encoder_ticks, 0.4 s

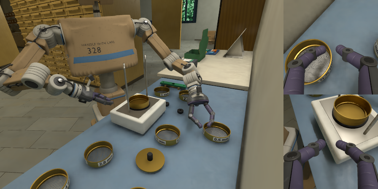R joints 48 40 -47 105 -69 9 135, 350 -79 116, -7 82 -57, 100 9 0, 18, tips 0 -18 146, 0 17 146. L joints 39 23 -25 66 -31 -22 120, 652 229 56, 78 -36 -52, -47 -88 -9, 17, tips 0 17 146, 0 -16 147. Torso joints 452. Base. Camera 1009 -209 461, -82 37 -44, 44 89 -6
2589,2499,1518,3241,1268,2155,3579,18,0,-18,146,0,17,146,2493,2307,1760,2795,1696,1797,3409,17,0,17,146,0,-16,147,452,0,0,2048

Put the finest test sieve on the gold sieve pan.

2588,2499,1518,3242,1269,2154,3579,19,0,-18,146,0,17,146,2487,2288,1747,2722,1734,1853,3362,18,0,18,146,0,-17,147,452,0,0,2048
